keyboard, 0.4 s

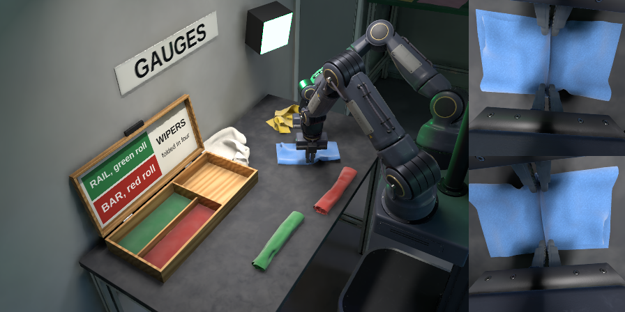R 218 1052 1407, -1 99 -13, -100 0 5, 5. L 217 1053 1301, 0 99 13, 100 1 -5, 6. Base. Camera 1068, -4 62 79, 100 7 0

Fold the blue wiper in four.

R> r9 x5 L> a1 r9
